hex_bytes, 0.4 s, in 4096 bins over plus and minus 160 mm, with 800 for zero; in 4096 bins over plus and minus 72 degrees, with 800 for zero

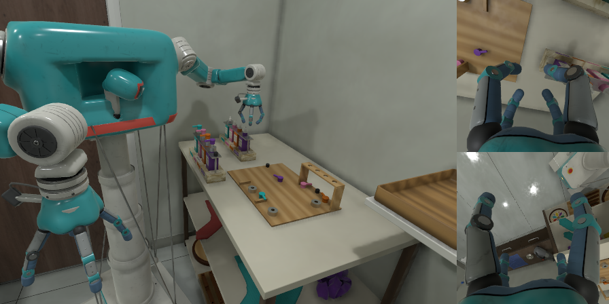R -228 328 308, 0 100 0, 75 0 66, 126, tips 0 -73 123, 72 0 123, 0 72 123, -72 0 123. L 115 313 1091, -1 100 0, -99 -1 13, 47, tips 0 31 123, 31 0 123, 0 -30 123, -31 0 123. Base. Camera 542, 2 40 92, 100 -4 0

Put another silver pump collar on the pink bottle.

7FC800802800800800000800800800800800800800800800800800800CA15F98A38018047DA9F3800800800800800800800800800800800800800800800
